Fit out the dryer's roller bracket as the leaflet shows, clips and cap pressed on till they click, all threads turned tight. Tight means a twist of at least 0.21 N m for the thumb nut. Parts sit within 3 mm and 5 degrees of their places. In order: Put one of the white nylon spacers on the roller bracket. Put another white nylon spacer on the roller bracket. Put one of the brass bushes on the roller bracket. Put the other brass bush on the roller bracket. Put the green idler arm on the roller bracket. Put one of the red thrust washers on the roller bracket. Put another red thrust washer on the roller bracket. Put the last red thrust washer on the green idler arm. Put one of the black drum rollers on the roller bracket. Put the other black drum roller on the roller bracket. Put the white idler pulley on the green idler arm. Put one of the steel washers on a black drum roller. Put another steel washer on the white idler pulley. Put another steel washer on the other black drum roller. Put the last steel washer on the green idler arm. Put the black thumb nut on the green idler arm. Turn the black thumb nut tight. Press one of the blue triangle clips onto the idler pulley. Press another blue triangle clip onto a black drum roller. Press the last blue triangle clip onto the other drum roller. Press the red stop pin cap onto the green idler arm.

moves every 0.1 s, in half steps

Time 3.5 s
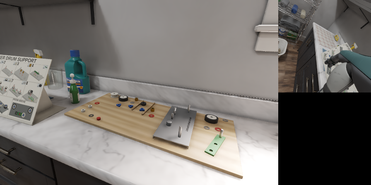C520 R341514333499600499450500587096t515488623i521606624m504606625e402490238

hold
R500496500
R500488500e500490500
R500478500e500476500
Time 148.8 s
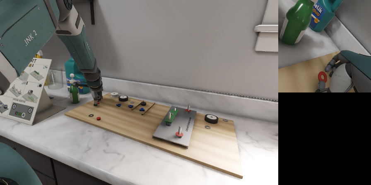C520 R444585446500600501501499600016t517525606i517568607m507544574e447476349

Rt500503500i500496500
Ri500496500
Rt500499500i500496500
Ri500496500
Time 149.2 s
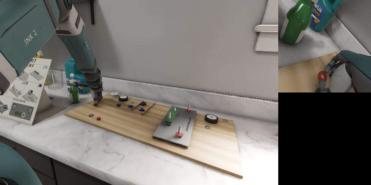C520 R444585446500600500501500600012t517526606i518564607m507544574e447476349

Rt500501500i500499500
Rt500504499i500498499m500500498
Rt500505499m500500497
Rm500500497
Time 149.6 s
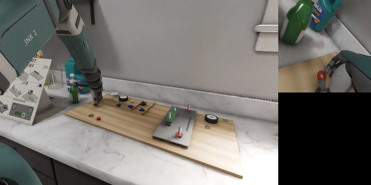C520 R444585446500600500501500600011t517527606i518563607m507544572e447476349

Rm500500497
Rm500500497
Rm500500497
R501502502i501495498m500500497
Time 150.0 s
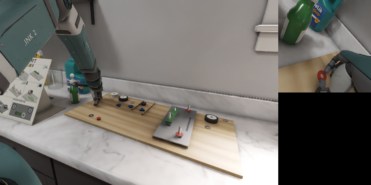C520 R443585446500600500500500600011t517528606i518564607m507544569e447476349

R501494502t501506498i502492497m500500497
R501482502t501507497i502491496m500500497
R502460499t501508496i502490496m500500497
R505440496i501490496m500501498
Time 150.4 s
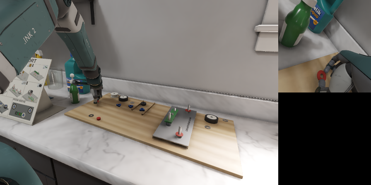C520 R444581446500600500501500600011t518528607i518564608m507544565e447473348

R515424490500502500500m500501498
R528414483500504500500
R545420470500508500500
R562436459498510501500
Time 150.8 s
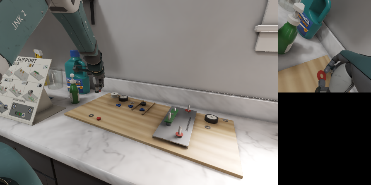C520 R448565443500600501503499600011t518528607i518564608m507545563e449463339

R577458452497514500500
R584476449499516498500
R588490446500516500500
R591496444500518500500
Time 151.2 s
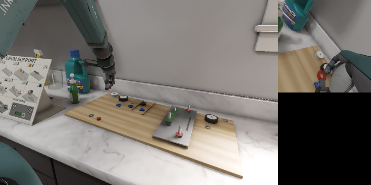C520 R466557431500600501515499599011t518528607i518564608m507545563e455455330

R595500443500518500500
R595500443499518498500
R594502441497520500500
R594500441500520500500
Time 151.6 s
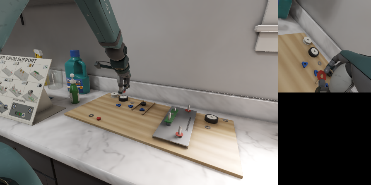C520 R484557421500600500527500596011t518528607i518564608m507545563e461451323

R595500443500520500500
R595500443500520500500
R594500441500522500500
R595498440500522500500
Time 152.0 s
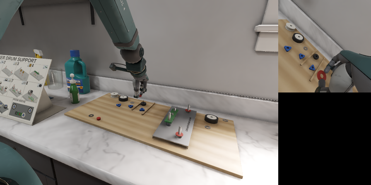C520 R505557407500600501544499590011t518528607i518564608m507545563e466449317

R595500440497520500500
R592502443497520500500
R584500449500520500500
R575500453500516500500
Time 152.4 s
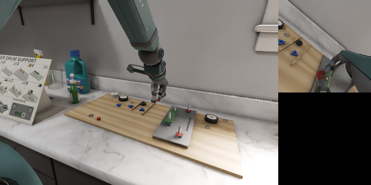C520 R524557395499600500558500582011t518528607i518564608m507545563e472449313

R560506460499512498500
R549516469500510500500
R534530478500508500500t499508496
R520538487
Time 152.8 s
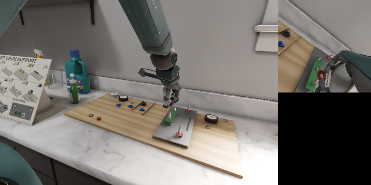C520 R534561389499600500564500577011t517528607i518564608m507545563e476450313

R511532491
R505522496
R502512499502500499500t500507497i502491496
Rt500504498i501493497
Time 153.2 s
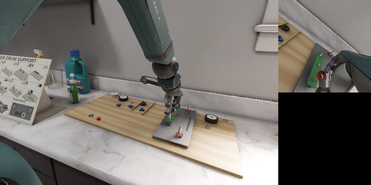C520 R536566388500600500564500576011t517528607i518564608m507545563e479452315

Rt500503498i501494497
hold
Rm500500501
R498502501
R498506501
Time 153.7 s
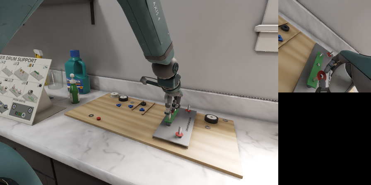C520 R536566388500600500564500576011t517528607i518564608m507545563e479452315

R498508501
R498506501
hold
hold
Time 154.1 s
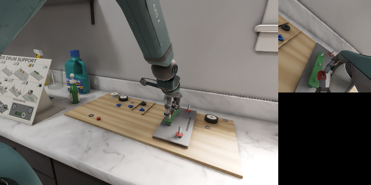C520 R535567388500600500564500576011t517528607i518564608m507545563e479453316

hold
R503500500
hold
R500498503
R497498502
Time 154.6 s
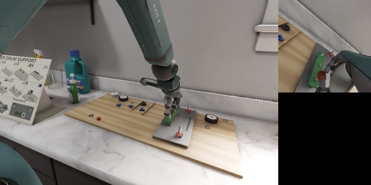C520 R535567388500600500564500577011t517528607i518564608m507545564e479453316

R497500500i501494497
R500500497
hold
R502500496
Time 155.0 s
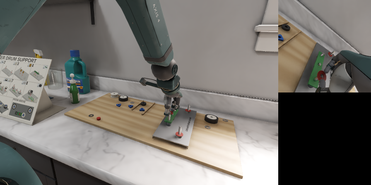C520 R535567388500600500564500576011t517528607i518564608m507545564e479453315

R503500498
R503500500
R502500503
R501500504
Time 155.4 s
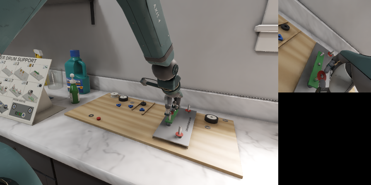C520 R536567388500600500564500576011t517528607i518564608m507545564e479453316

R498500501
R497502500
hold
hold
hold
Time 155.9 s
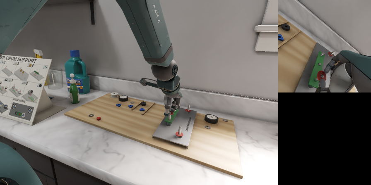C520 R535568388500600500564500576011t517528607i518564608m507545564e479453316

R500508500
R500518500
R500530500
R500536500
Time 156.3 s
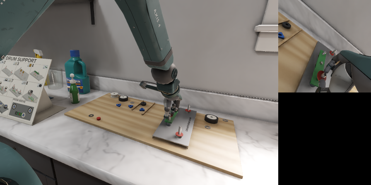C520 R535571388500600500564500576011t517528607i518564608m507545564e481454317

R500530500
R500518500
hold
hold
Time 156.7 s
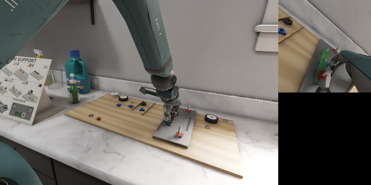C520 R535576388500600500564500576011t517528607i518564608m507545564e482456319

R500502500t500503498i501495498
Rt500501499i500498499
Rt500499500i500501500
Rt500496501i500503500
